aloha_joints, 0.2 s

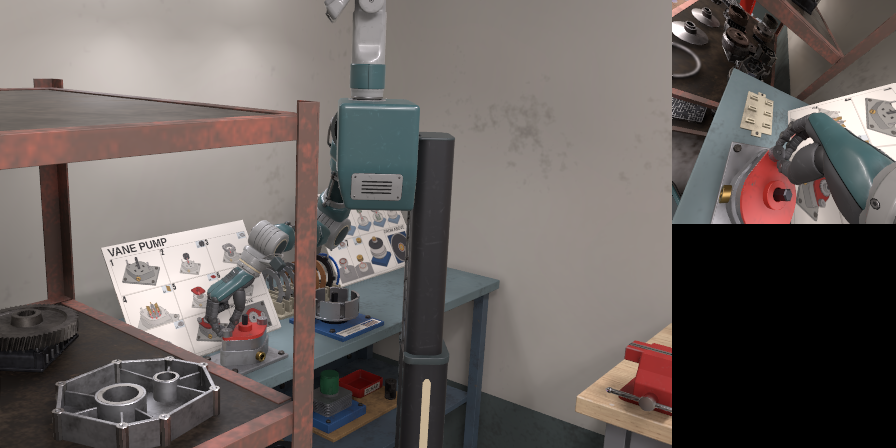R joints 11 34 -59 125 1 -71 41, 350 0 91, 1 -2 -100, 89 45 0, 7, tips 10 37 123, 24 65 125, 6 53 122, -10 43 56, -22 42 51. Torso joints 899. Base. Camera 137 1567 706, -2 -97 -23, -100 1 3
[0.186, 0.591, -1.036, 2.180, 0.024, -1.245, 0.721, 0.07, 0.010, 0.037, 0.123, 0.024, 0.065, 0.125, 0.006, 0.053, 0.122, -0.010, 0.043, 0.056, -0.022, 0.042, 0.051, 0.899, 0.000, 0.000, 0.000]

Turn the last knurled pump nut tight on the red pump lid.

[0.068, 0.424, -0.989, 2.160, -0.261, -1.463, 0.969, 0.00, 0.023, 0.062, 0.112, 0.021, 0.051, 0.120, 0.006, 0.050, 0.121, -0.011, 0.042, 0.056, -0.021, 0.042, 0.051, 0.899, 0.000, 0.000, 0.001]
